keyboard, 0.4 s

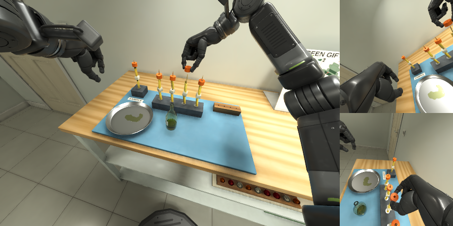R 76 176 433, -26 93 -27, -70 1 72, 11, tips 15 29 124, 15 65 125, 6 44 70, -10 41 61, -22 40 56. L -207 156 323, -11 94 33, -6 33 -94, 9, tips 15 -29 124, 15 -64 125, 6 -44 74, -9 -40 66, -21 -39 59. Base. Head -8 35. Camera 407, 2 70 71, 100 -2 0

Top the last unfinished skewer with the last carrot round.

R> d1 f24 s1 x11
